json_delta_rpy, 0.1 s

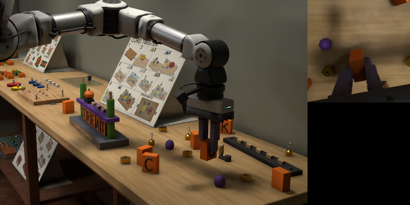R 682 -265 75, 1 0 -100, -20 98 0, 21. Base. Camera 16 -1101 434, 51 83 -23, 86 -52 0

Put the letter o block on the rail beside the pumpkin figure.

{"arm": {"position": {"x": -3.1, "y": 15.3, "z": 11.7}, "rotation": {"roll": -0.3, "pitch": 0.0, "yaw": -3.5}, "grip": 0.00}}
